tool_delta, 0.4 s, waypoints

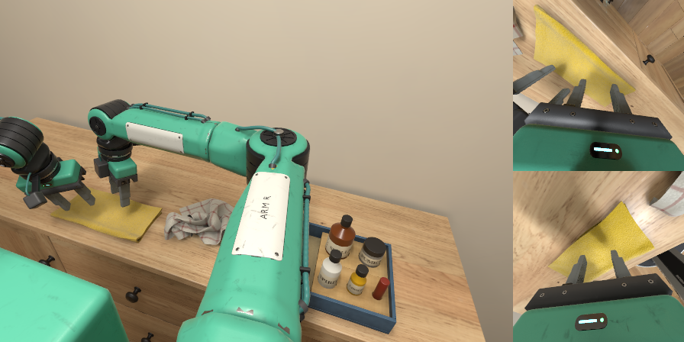R -308 496 561, -13 99 -1, 67 8 -74, 47. L -392 492 523, 13 95 30, -97 19 -17, 48. Base. Camera 561, 4 58 81, 100 -7 0

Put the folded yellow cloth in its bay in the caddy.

R511460500482482449500 L514473501495505554500 B500500500
